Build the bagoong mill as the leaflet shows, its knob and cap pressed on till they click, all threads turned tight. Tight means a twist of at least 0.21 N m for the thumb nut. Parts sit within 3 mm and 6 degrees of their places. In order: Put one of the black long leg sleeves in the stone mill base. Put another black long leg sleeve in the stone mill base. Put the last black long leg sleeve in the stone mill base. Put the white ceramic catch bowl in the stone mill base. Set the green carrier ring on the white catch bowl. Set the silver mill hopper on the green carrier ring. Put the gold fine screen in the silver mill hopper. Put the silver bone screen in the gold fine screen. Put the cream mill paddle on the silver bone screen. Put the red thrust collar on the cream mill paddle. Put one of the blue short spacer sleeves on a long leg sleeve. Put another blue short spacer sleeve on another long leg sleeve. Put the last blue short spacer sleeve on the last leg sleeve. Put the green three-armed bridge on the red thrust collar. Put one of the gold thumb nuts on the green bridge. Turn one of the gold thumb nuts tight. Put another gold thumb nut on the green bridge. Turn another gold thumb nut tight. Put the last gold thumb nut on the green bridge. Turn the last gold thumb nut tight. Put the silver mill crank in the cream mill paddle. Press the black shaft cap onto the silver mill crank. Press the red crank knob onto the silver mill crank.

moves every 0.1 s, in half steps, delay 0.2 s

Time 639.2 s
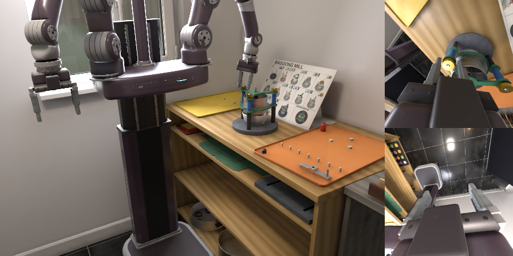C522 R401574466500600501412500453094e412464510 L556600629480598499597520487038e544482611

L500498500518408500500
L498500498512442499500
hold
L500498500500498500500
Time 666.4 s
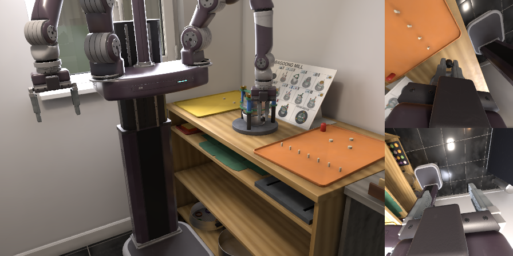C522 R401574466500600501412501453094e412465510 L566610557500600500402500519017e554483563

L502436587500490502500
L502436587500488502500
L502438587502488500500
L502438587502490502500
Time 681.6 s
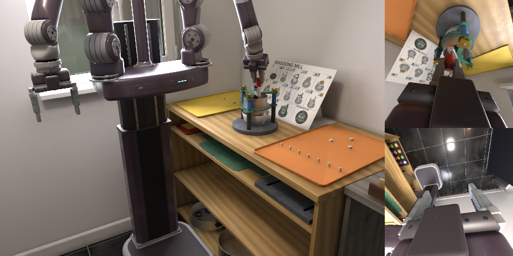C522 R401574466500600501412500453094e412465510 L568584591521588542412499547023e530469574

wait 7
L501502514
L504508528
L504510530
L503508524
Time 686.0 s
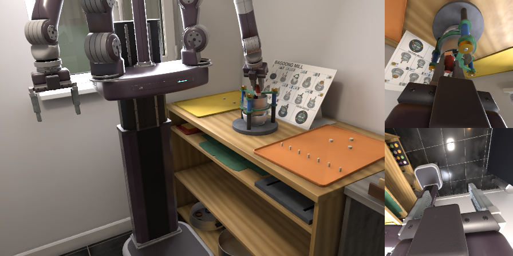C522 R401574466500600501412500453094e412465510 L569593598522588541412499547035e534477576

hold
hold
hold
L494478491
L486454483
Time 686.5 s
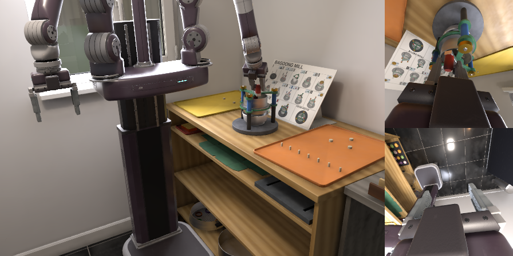C522 R401574466500600501412500453094e412465510 L569593597522588542412499547035e534477576

L471432478
L459420478500500500525
L454426483
Re500502500 L455440491e439454511
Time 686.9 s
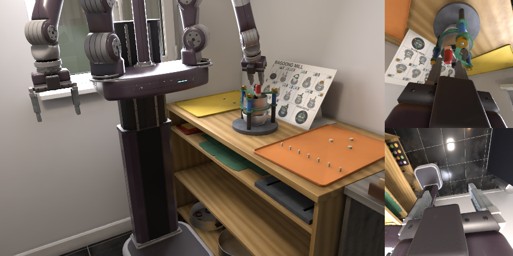C522 R401574466500600501412500453094e412465510 L563579593522588542412500548049e523466575

L467460497
L480478500
L490490500
L498496500
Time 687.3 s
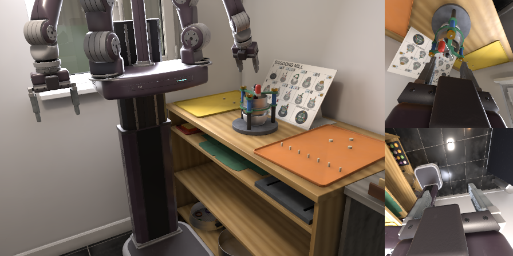C522 R400574466500600501412501453094e412465511 L556570591522588542412500548060e512459578

hold
hold
hold
hold
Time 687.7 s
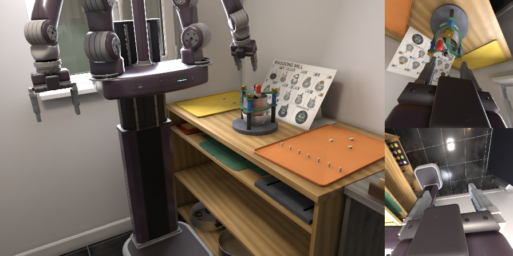C522 R400574466500600501412500453094e412465511 L555569591522588542412499547060e511458578

hold
hold
hold
hold
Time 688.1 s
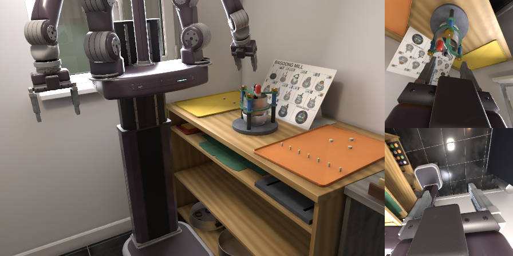C522 R400574466500600501412500453094e412465511 L555569591522588542412499547060e511458578

hold
hold
hold
hold
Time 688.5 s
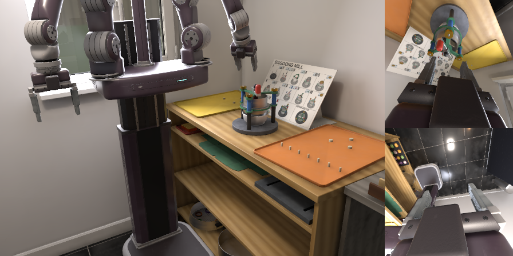C522 R400574466500600501412500453094e412465511 L555569591522588542412499547060e511458578

done
